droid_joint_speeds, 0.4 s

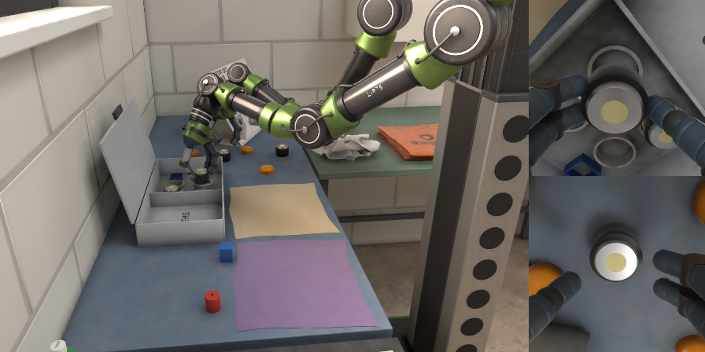R joints 36 18 100 32 -92 134, 531 -476 69, 0 0 -100, -94 -33 0, 52, tips 0 -35 145, 12 34 146, -12 34 146. L joints -44 46 55 -40 -98 -99, 596 -175 87, 0 0 -100, 71 70 0, 40, tips 0 28 145, 12 -29 146, -12 -28 146. Torso joints 568. Base. Camera 502 1003 594, -7 -91 -41, -100 8 -1

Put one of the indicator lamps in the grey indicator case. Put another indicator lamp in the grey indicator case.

[-0.01, -0.05, -0.11, -0.02, 0.15, -0.09, 0.52, 0.000, 0.000, 0.000, 0.000, 0.000, 0.000, 0.000, 0.000, 0.000, 0.00, -0.02, -0.13, 0.01, 0.11, 0.09, 0.80, 0.000, 0.000, 0.000, 0.000, 0.000, 0.000, 0.000, 0.000, 0.000, 0.000, 0.000, 0.000, 0.000]
